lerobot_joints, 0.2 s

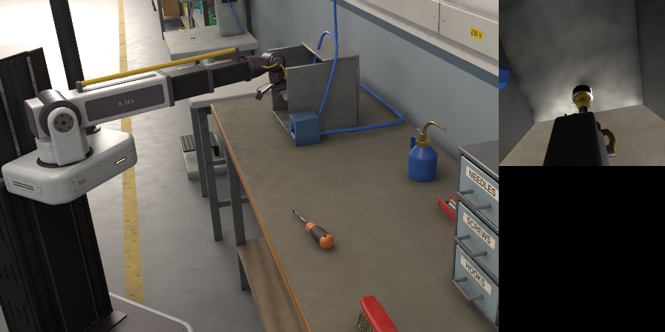R joints -63 90 118 118 -7 -70 20, 419 689 51, 26 25 -93, 70 -71 0, 0. Torso joints 597. Camera 1470 -1043 795, -54 73 -42, 83 56 -9
{"j1.pos": -63.4, "j2.pos": 89.6, "j3.pos": 118.0, "j4.pos": 118.0, "j5.pos": -7.1, "j6.pos": -69.7, "j7.pos": 20.0, "grip.pos": 0, "t1.pos": 596.5}

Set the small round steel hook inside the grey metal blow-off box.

{"j1.pos": -63.3, "j2.pos": 88.9, "j3.pos": 131.0, "j4.pos": 131.0, "j5.pos": -7.1, "j6.pos": -69.0, "j7.pos": 19.9, "grip.pos": 0, "t1.pos": 596.5}
